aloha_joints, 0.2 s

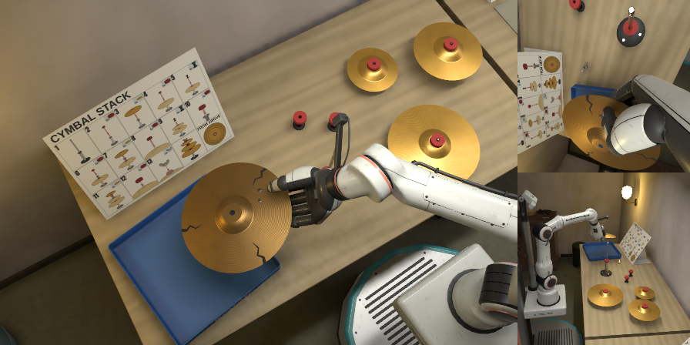R joints -35 -6 96 -7 65 131, 542 392 296, 50 81 -31, -4 -33 -94, 0, tips 33 97 146, 30 110 180, 5 105 179, -18 102 173, -39 102 155. Torso joints 341. Camera 253 585 1335, 29 -20 -94, -55 -83 0
[-0.608, -0.100, 1.681, -0.117, 1.128, 2.278, 0.00, 0.033, 0.097, 0.146, 0.030, 0.110, 0.180, 0.005, 0.105, 0.179, -0.018, 0.102, 0.173, -0.039, 0.102, 0.155, 0.341]

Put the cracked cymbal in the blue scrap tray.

[-0.686, 0.008, 1.629, -0.184, 1.082, 2.416, 0.00, 0.034, 0.109, 0.134, 0.030, 0.097, 0.178, 0.006, 0.098, 0.178, -0.017, 0.100, 0.172, -0.039, 0.102, 0.155, 0.341]
